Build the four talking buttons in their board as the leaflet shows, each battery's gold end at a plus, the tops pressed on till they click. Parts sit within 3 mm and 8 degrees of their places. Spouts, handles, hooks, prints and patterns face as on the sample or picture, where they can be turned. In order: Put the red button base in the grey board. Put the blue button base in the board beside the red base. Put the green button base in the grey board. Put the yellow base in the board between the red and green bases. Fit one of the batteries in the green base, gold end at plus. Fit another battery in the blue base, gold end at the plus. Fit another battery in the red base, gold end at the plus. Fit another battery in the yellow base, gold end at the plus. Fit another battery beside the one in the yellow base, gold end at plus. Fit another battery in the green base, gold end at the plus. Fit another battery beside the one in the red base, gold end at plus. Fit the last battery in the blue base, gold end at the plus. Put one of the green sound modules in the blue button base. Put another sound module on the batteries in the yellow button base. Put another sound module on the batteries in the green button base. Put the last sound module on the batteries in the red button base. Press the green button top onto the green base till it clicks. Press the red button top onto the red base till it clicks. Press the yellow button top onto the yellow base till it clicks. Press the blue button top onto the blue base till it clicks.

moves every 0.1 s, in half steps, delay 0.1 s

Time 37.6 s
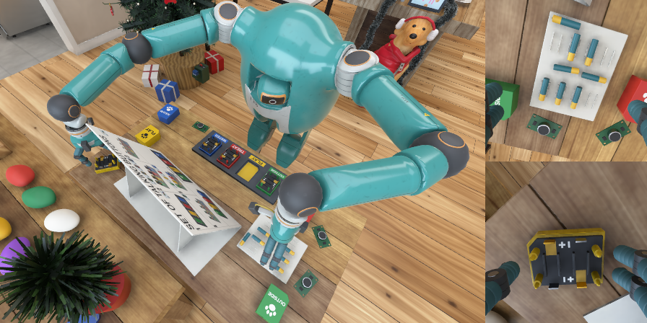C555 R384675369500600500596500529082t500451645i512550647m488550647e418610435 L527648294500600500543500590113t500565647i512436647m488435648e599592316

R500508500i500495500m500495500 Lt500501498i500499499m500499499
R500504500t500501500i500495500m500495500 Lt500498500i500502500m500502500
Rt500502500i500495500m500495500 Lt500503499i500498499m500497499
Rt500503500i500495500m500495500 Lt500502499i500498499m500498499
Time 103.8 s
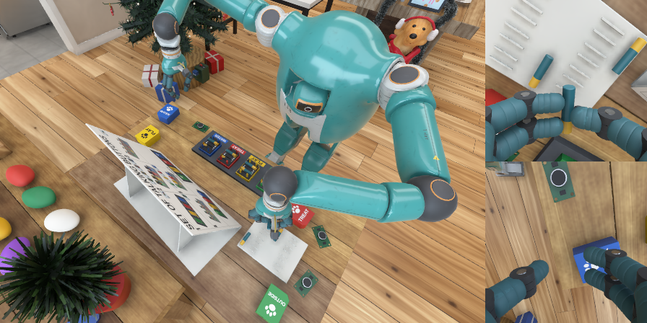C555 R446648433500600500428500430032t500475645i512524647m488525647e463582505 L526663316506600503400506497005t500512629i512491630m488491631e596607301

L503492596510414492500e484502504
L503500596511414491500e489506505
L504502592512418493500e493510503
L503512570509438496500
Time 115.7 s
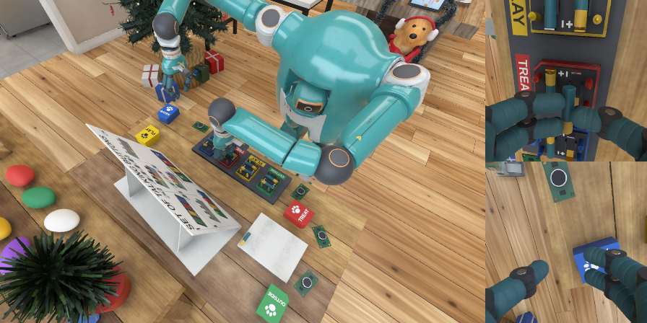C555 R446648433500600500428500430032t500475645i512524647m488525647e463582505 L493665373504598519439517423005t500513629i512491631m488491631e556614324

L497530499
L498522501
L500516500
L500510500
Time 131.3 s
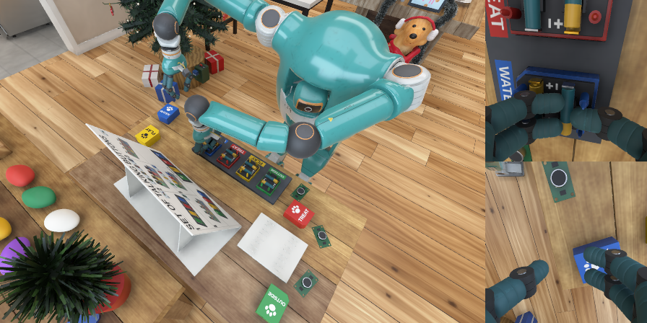C555 R446649433500600500428500430032t500475645i512524647m488525647e463582505 L475672386504598519439517423005t500512628i512490630m488490630e542615344

L500496500497500499500t500503500i500497500m500497500
L497490497491500495500i500497500m500497500
L493486494484500492500t500501500i500497500m500497500
L490488491481500497500
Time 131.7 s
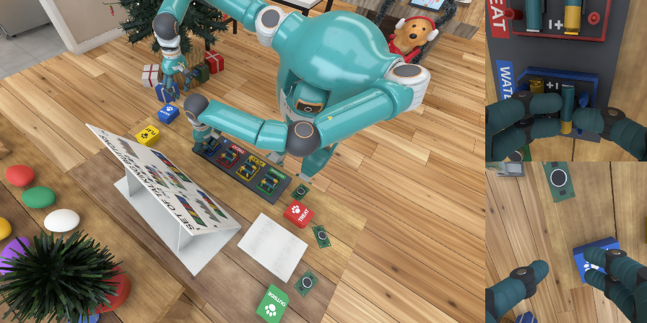C555 R446648433500600500428500430032t500475645i512524647m488525647e463582505 L475670385506599515440515422010t500515628i512488630m488488630e540612347

L489494489484500504500t500500501i500498500m500498500
L494500490492500506500t500501501
L497508493
L499516498
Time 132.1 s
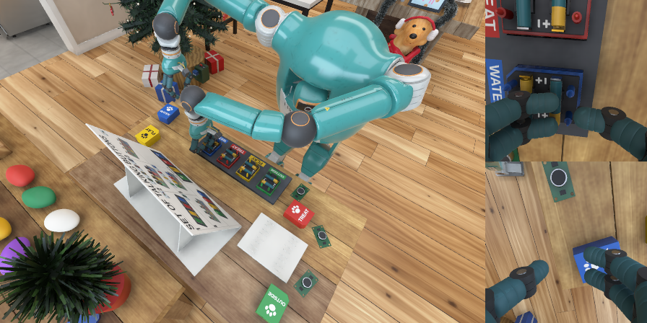C555 R446648433500600500428500430032t500475645i512524647m488525647e463582505 L473670383504600506440507421012t500515629i512486631m488486630e539610348

L501522502
L502530504
L503538501m500499502
L502534499499500498500i500498504
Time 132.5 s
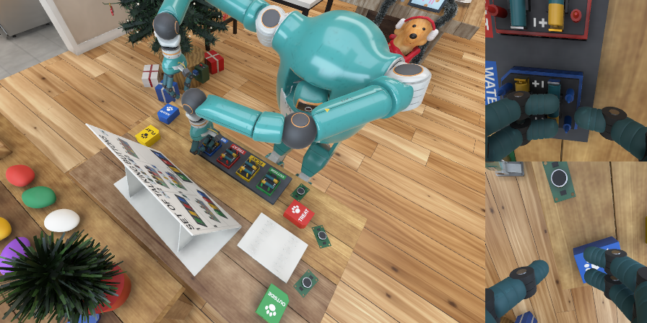C555 R447648433500600500428500430032t500475645i512524647m488525647e463582505 L474672384504600506439507421011t500516629i512488626m488488626e539612349

Li500497506m500497506
Li500496507m500495507
Li500495508m500495508
Ri500499500m500499500 L498528494i500494509m500494509
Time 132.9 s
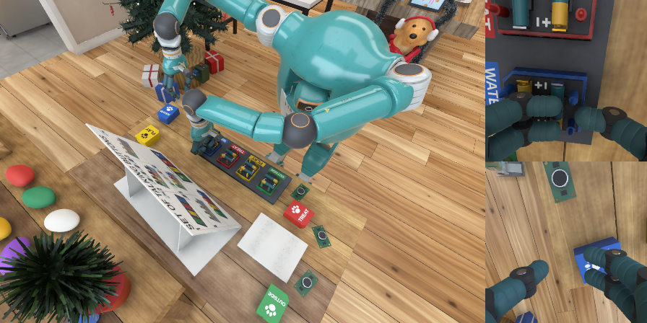C555 R447649433500600500428500430032t500475645i512524647m488525647e463582505 L474672384504600507439508421010t500516629i512489625m488489626e539612349

L498514494i500493510m500493510
R497502497 L498500496i500493510m500493510
R504510490500496500500 L499496498i500493509m500493509
R517522480498492501500 L504492498500500500500m500494506
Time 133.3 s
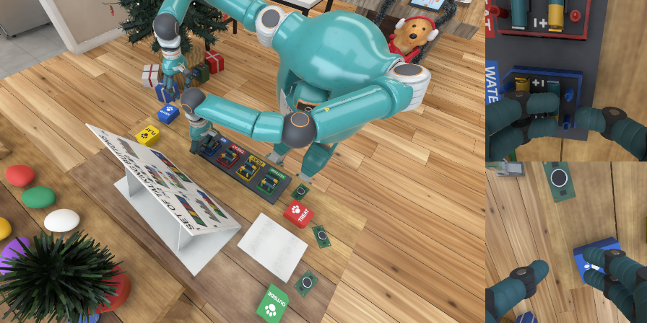C555 R447650432500600500429500430031t500475645i512523647m488524647e462583504 L473670383505600506440508421013t500516629i512485633m488485633e539611349

R537544465500486500500 L516480491500502500500
R553566450500480500500e466538456 L530466479500506500500i500496502m500496501
R558576443500478500500e465546443 L554452453499510503500i500502496m500502496
R557572444498478501500 L579442430499514503500i500504494m500504494
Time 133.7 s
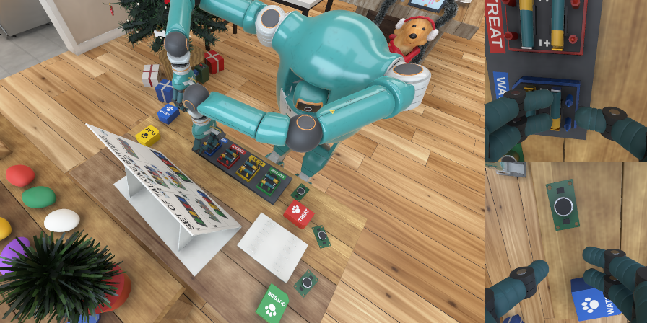C555 R456662422500600500439500421031t500475645i512523647m488524647e456591495 L480663378504600505436507423017t500516629i512481636m488481635e544607339

R545556457500482500500 L592440420498518501500i500504495m500504495
R528532473500490500500 L595434421498518501500
R512514488 L594442424500518500500
R504506498 L594454424500518500500
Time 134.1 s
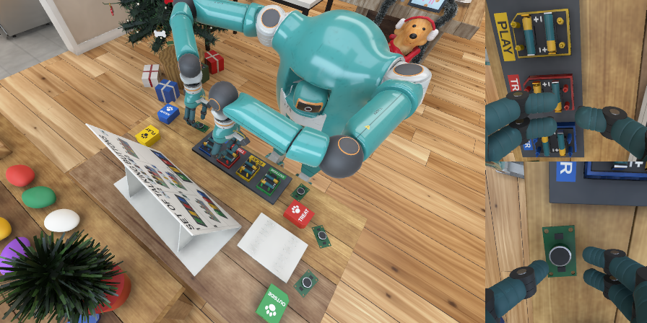C555 R463670416500600500446500416031t500475645i512523647m488524647e453598488 L500650361503600504427505432014t500516629i512485631m488485631e561601318

L595476421498518501500
L594492419498518501500
L593500422499518498500
L593500422497516499500
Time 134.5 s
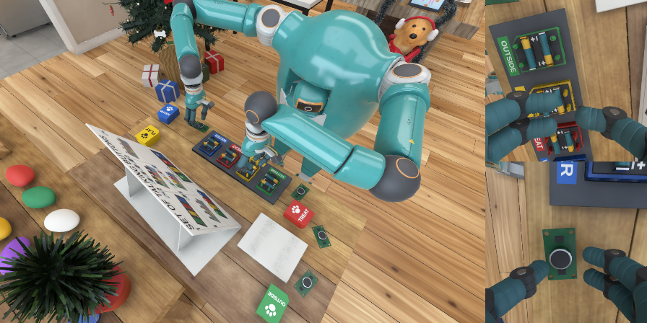C555 R463670416500600500446500416031t500475645i512523647m488524647e453598488 L520647344503600503418504442014t500516629i512485631m488485630e583600305

L593500422498516501500
L593500422498518501500
L593502422498518501500
L593502422498518501500
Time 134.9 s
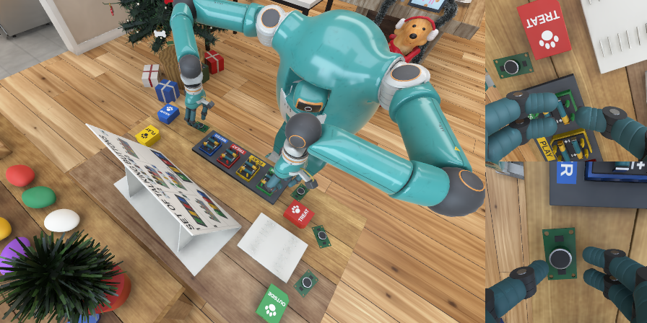C555 R463670416500600500446500416031t500475645i512523647m488524647e453598488 L540647326502600501412502453014t500516629i512485631m488485630e609598299

L593500422498518501500
L593498422497518499500
L593500422497518499500
L595500421498516501500
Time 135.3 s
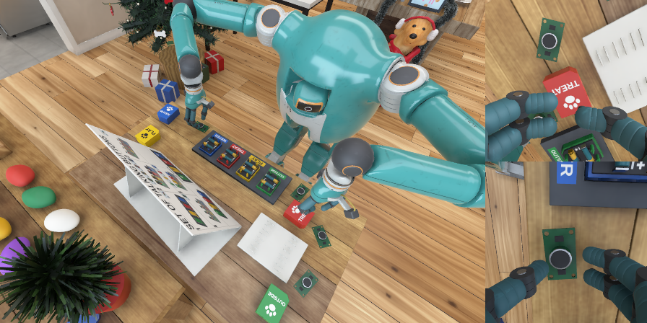C555 R463670416500600500446500416031t500475645i512523647m488524647e453598488 L560647309501600500406501466014t500516629i512485631m488485630e634593302

L595500421498516501500
L590498425498518501500
L567500444498514501500
L540500466498508501500
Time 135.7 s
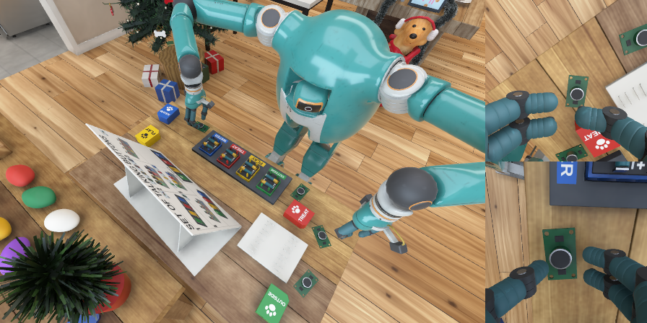C555 R463670416500600500446500416031t500475645i512523647m488524647e453598488 L579647293500600500403500477014t500516629i512485631m488485630e652585310

L517500484500504500500
hold
hold
hold
hold
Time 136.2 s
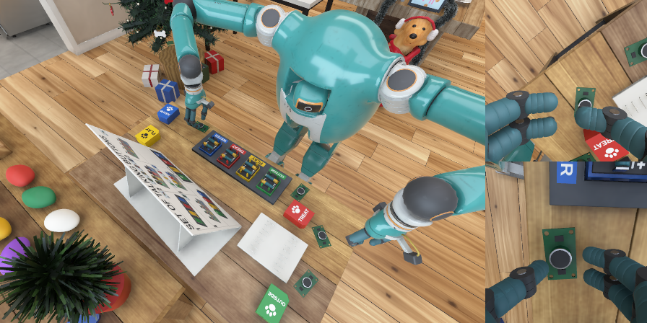C555 R463670416500600500446500416031t500475645i512523647m488524647e453598488 L581647292500600500403500478014t500516629i512485631m488485630e653584311

hold
Lt500506507i500494506m500494507
Lt500523516i500476516m500476516
Lt500542517i500460517m500460517
Lt500547509i500454509m500454509
Lt500533501i500468501m500468501
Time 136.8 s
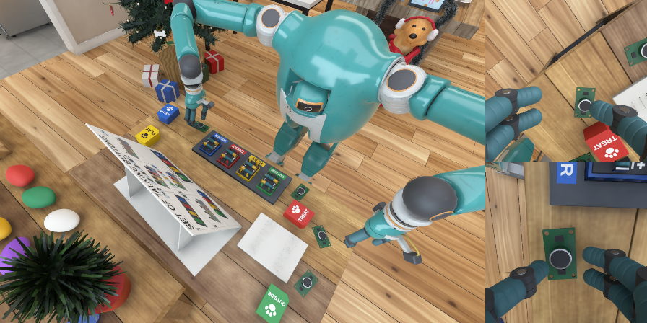C555 R463670416500600500446500416031t500475645i512523647m488524647e453598488 L581647292500600500403500478076t500547648i512454649m488454649e653584311

Lt500520497i500479497m500480497
Lm500490498
hold
hold
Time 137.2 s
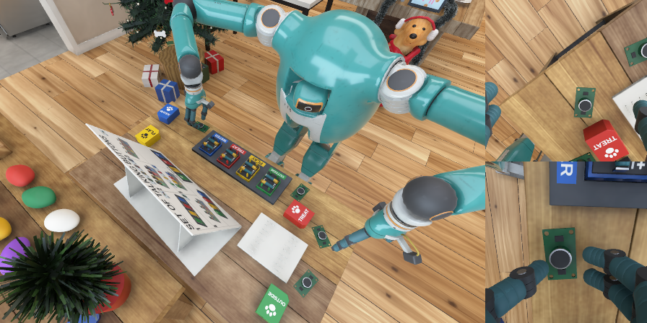C555 R463671416500600500446500416031t500475645i512523647m488524647e453598488 L580647292500600500403500478126t500575646i512427647m488426647e653584311

R500508506500498500500 Lt500495500i500505500m500505500
R501516513 Li500505500
R502522510 Lt500495500i500504500
R502524506t500503500i500498500m500497500 Lt500496500i500504500m500504500
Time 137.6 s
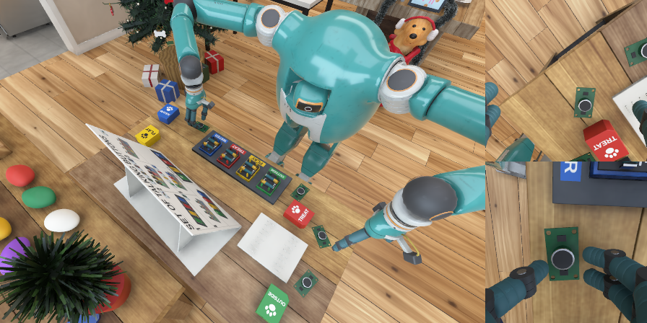C555 R463673417500600500447500415031t500475645i512523647m488524647e453598489 L580647292500600500403500478121t500570646i512431647m488431647e653584311

R501522502i500497499m500498499 Lt500500501i500501500m500501500
R500516500i500497500m500497500 Lt500496501i500503501m500503501
R500510500t500504500i500495500m500495500 Lt500501500i500499500m500499500
R498506501t500504500 Lt500496501i500503501m500503501
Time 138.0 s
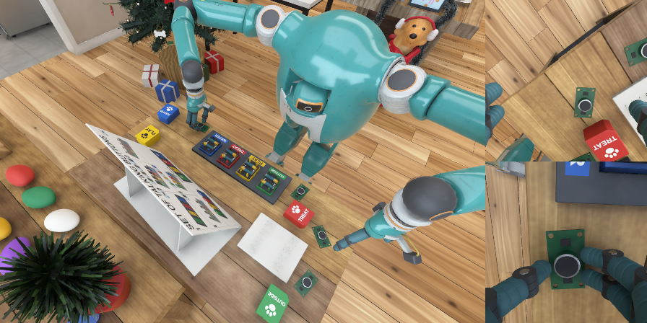C555 R463677418500600500447500415026t500478645i512520646m488521646e453600489 L580647292500600500403500478116t500567647i512434647m488434647e653584311

Rt500504500i500495500m500495500 Lt500493501i500507501m500507501
R500502500t500499500i500495500m500501500 Lt500500499i500499499m500499499
Rt500502500i500499500m500498500 Lt500497500i500501500m500501500
Rt500506498i500496498m500495498 Lt500504499i500497499m500497499
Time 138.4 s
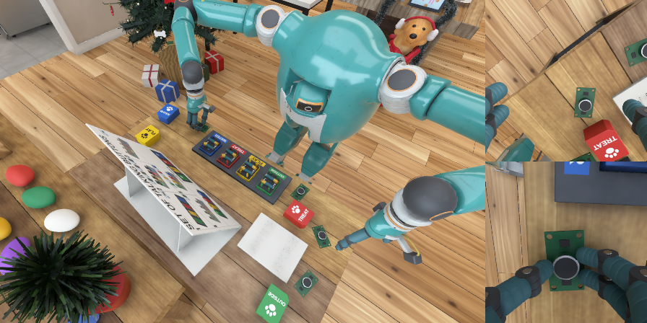C555 R463677417500600500447500415022t500479646i512517647m488519647e453600489 L581647292500600500403500478111t500564647i512436647m488436648e653584311

Lt500499499i500502499m500502499
R501496502t500508497i500496498m500494498 Lt500491499i500510499m500509499
R500486500500498500500t500508497i500496499m500492498 Lt500489499i500510499m500510499
R503472492500488500500t500508498i500495499 Lt500491500i500511500m500511500
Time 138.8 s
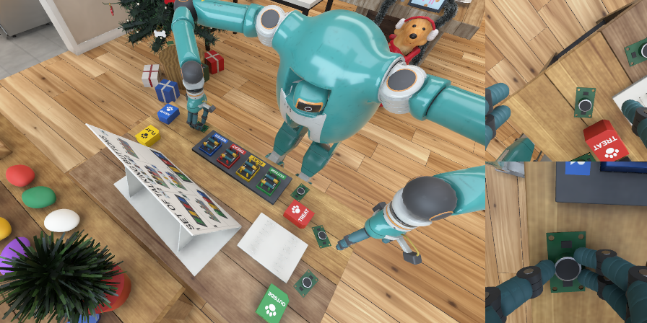C555 R463676418500600500447500415017t500482645i512515646m488517646e453600489 L580647292500600500403500478096t500557646i512444647m488443647e653584311

R509462481500474500500t500506499m500495499 Lt500494499i500505500m500505500
R518452464500450500500 Lt500496500i500505500m500505500
R525446451500428500500t500506498 Lt500504500
R528442443501418502500 Lt500500501i500507500m500507500
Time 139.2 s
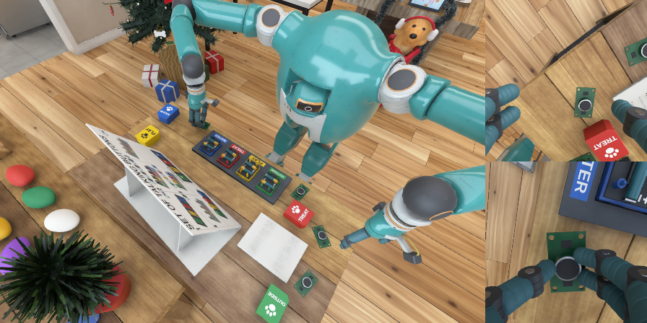C555 R467666410500600500480500402017t500482645i512515646m488517647e452599483 L581647292500600500403500478085t500552646i512450646m488450646e653584311

R530446442501416502500e487494434 Lt500497500i500501500m500501500
R530466442500416500500e490498430 Li500503500m500503500
R528488443500418500500 Li500498500m500498500
R529498445500418500500
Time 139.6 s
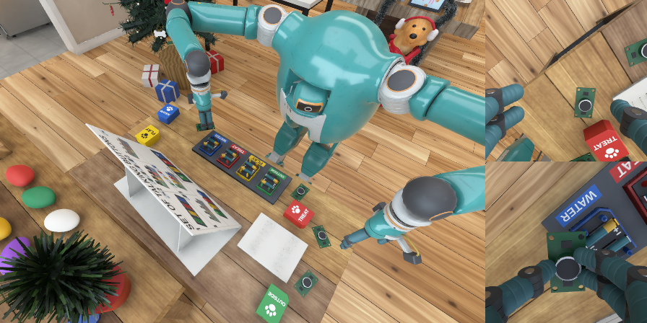C555 R473658398500600500541500409017t500482645i512515646m488517647e449599468 L581647292500600500403500478080t500550646i512453646m488453647e653584311

R527500445500420500500
R522500458498440501500
R513500475498462501500
R506500489500482500500
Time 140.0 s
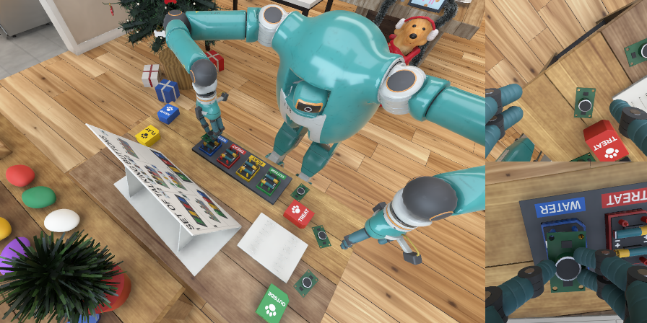C555 R478658388500600500577500437017t500482645i512515646m488517647e449602457 L581647292500600500403500478081t500550646i512452646m488451647e653584311

hold
hold
R494514502498498501500 Lt500496500i500504500m500504500
R489528505498494501500 Lt500495500i500505500m500505500
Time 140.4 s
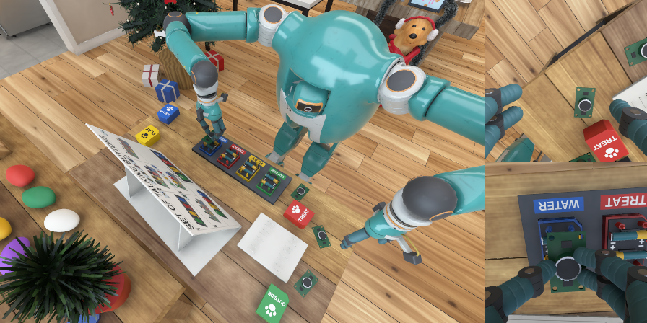C555 R477659388500600500579500439017t500482645i512515646m488517647e449602457 L581647292500600500403500478080t500549646i512452646m488452647e653584311

R492530506 Li500505500m500505500
R496526502 Li500505500m500505500
R500520500 Lt500498500m500504500
R500516500
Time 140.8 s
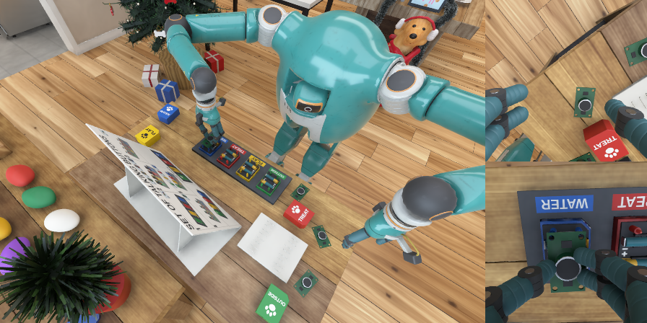C555 R476665389500600499580500441017t500482645i512515646m488517647e449605458 L580647292500600500403500478070t500545646i512458646m488458647e653584311

R500512500 Lt500501500i500501500m500501500
R500510500 Lt500497500i500503500m500503500
R500506500 Li500501500m500501500
Lt500496500i500503500m500503500
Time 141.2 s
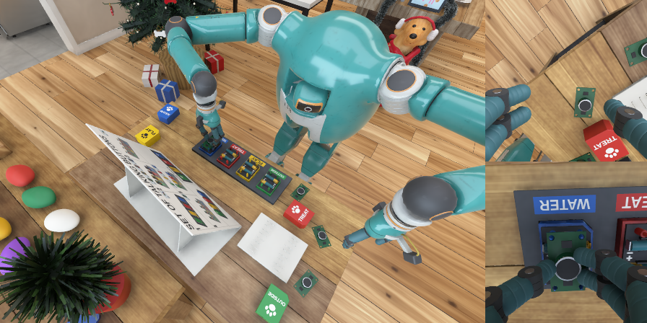C555 R476667389500600499580500440017t500482645i512515646m488517647e449606458 L581647292500600500403500478065t500543646i512460646m488460647e653584311

Lt500499500i500499500m500499500
Rt500507497i500495498m500493497 Li500499500m500499500
Rt500506498i500496499m500495498 Lt500496500i500504500m500504500
R500500500t500502500i500499500m500498500 Lt500488500i500512500m500512500
R500498500t500499500i500501500m500501500 Lt500488500i500512500m500512500
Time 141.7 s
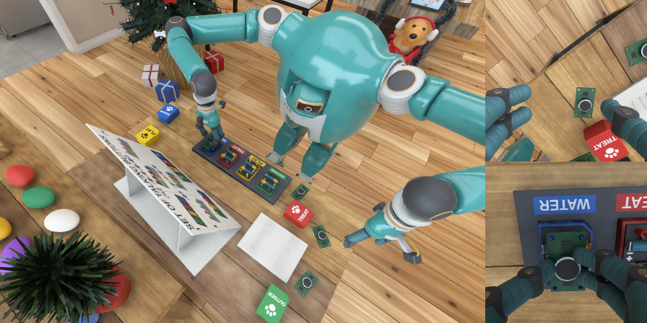C555 R476667389500600499580500440017t500482645i512515646m488517646e449606458 L581647292500600500403500478055t500537646i512465647m488464647e653584311

R500496500t500498500i500502500m500503500 Lt500488500i500512500m500512500
R500494500t500497500i500504500m500504500 Lt500496499i500503500m500503500
R500490500 Lt500496500i500502500m500503500
R504484498i500504500 Lt500497499i500502499
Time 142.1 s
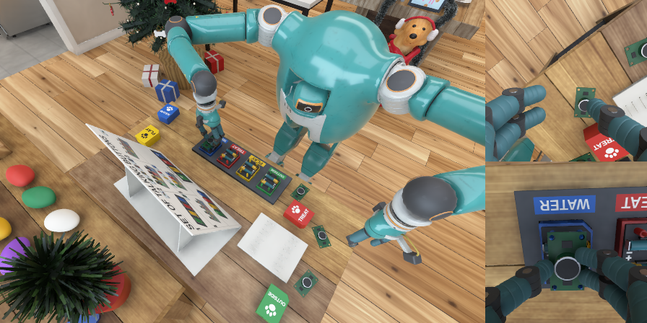C555 R476666389500600499580500440024t500479646i512518646m488521647e449606458 L580647292500600500403500478036t500527645i512474647m488473647e653584311

R516480491 Lt500493498i500505499m500505499
R535480481502502499500t500497500i500504501m500502500 Lt500498500i500501500m500501500
R569488462502504499500 Lt500496499i500503500m500504499
R597496446500504500500e520508403 Lt500502501i500500501m500500501
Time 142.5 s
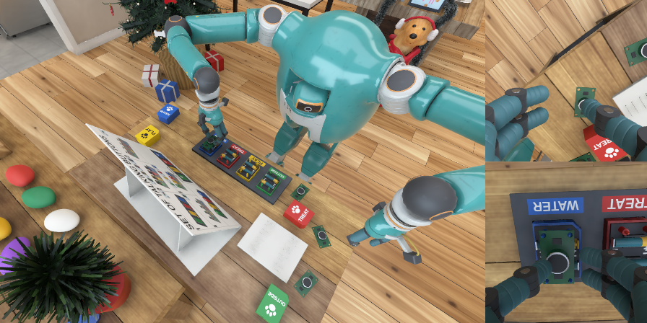C555 R482662386500600500580500439028t500477646i512521647m488522647e450606450 L580647292500600500403500478029t500523645i512476646m488476646e653584311

R611500438500504500500e530508390
R613498438499506498500i500501500 Lt500503501m500499500
R613500439499506498500
R613500439500506500500
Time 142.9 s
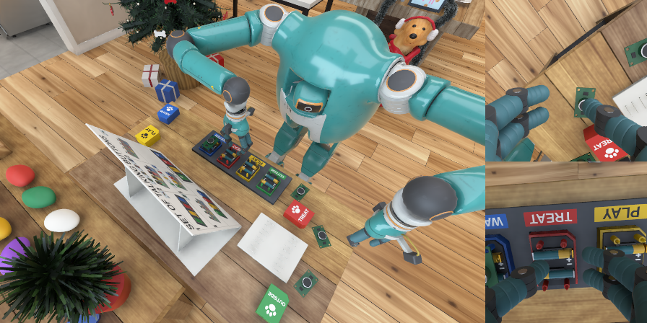C555 R505662372500600500577500437031t500475646i512523647m488523647e459608426 L581647292500600500403500478031t500524645i512476647m488476647e653584311

R613500439500506500500
R611500438499506498500
R612500440499504498500
R612502440500504500500
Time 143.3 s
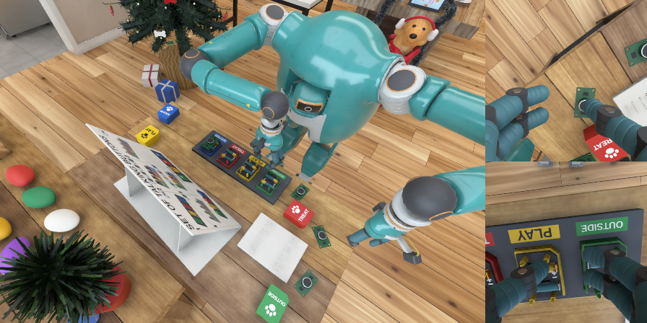C555 R530662358500600500574500433031t500475646i512523647m488523647e476609404 L581647292500600500403500478031t500525645i512476647m488476646e653584311

R613516439500506500500
R608532442
R582538457497504499500
R549536473 L500500500
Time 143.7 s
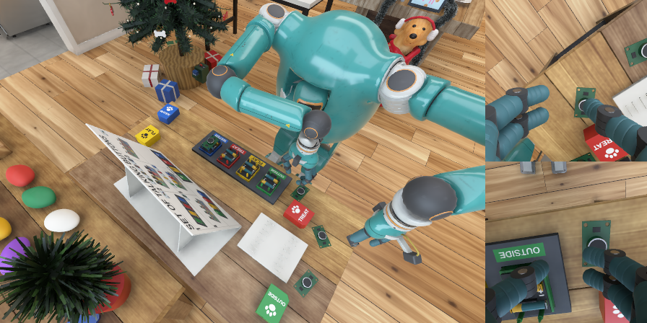C555 R553667346499600501572501431031t500475646i512523647m488523647e497611390 L581647292500600500403500478031t500525645i512476647m488476646e653584311

R521522487e520504491
hold
R500500500
hold
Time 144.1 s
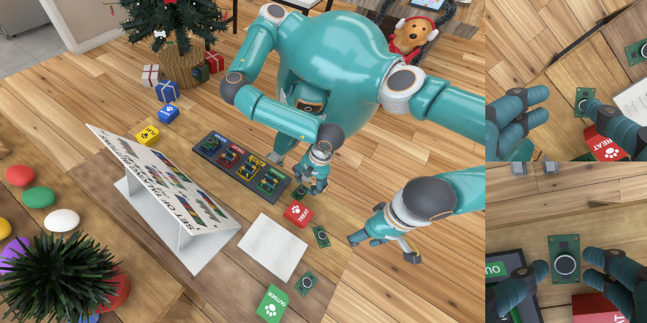C555 R557670343500600500572500430031t500475646i512523647m488523647e499612389 L581647292500600500403500478031t500525645i512476647m488476646e653584311

hold
R494502496
R490504491
R489508489
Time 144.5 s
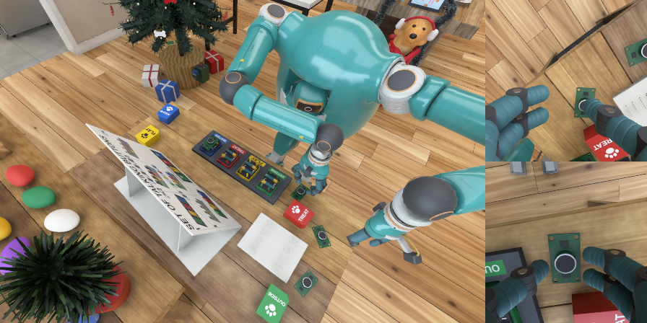C555 R556671342500600499572500430031t500475646i512523647m488523647e499612390 L581647292500600500403500478031t500525645i512476647m488476646e653584311

R491514493
R494522496
R497524497t500501500i500499500
R499520498t500504499i500496499m500497499
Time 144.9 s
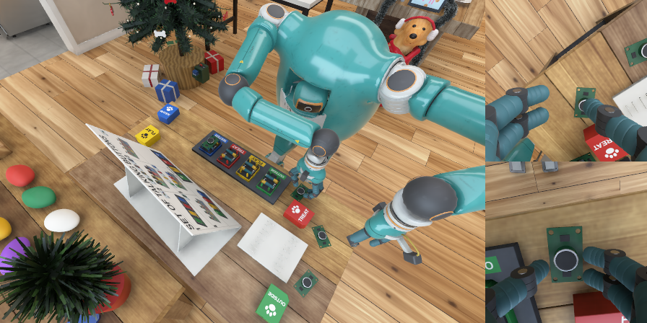C555 R555675341500600500572500430031t500475646i512523647m488523647e499614390 L581647292500600500403500478031t500525645i512476647m488476646e653584311

R500516500t500504500i500496500m500496500
R502510499t500505500i500494500m500495500
R502506499t500504500i500495500m500496500
Rt500505500i500495500m500495500
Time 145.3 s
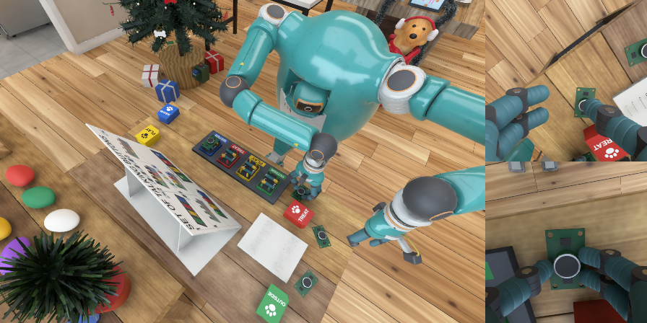C555 R555677341500600499572500430021t500480646i512518647m488518646e499615390 L581647292500600500403500478031t500525645i512476647m488476646e653584311

Rt500499500i500499500m500495500
Rt500499500
Rm500495500
Rt500506498i500496499m500498499
R499496503t500510497i500493498m500496498
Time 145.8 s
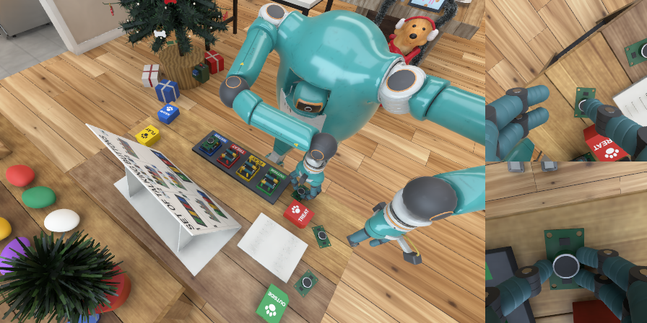C555 R555677341500600499572500430019t500479646i512517647m488514647e499616390 L581647292500600500403500478031t500525645i512476647m488476646e653584311

R498488501t500514495i500491497m500494497
R500472500t500512496m500493497
R498460501m500492497
R483452507502498499500
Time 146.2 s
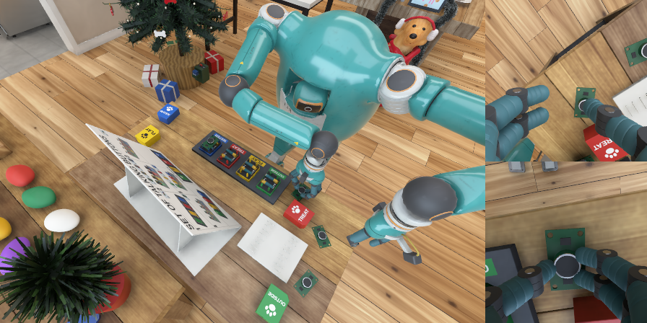C555 R555673341500600499572500430016t500482645i512516647m488514646e499613390 L581647292500600500403500478031t500525645i512476647m488476646e653584311

R463446515i500491497
R430440529500496500500
R403442543500492500500
R391464550500492500500e404478562
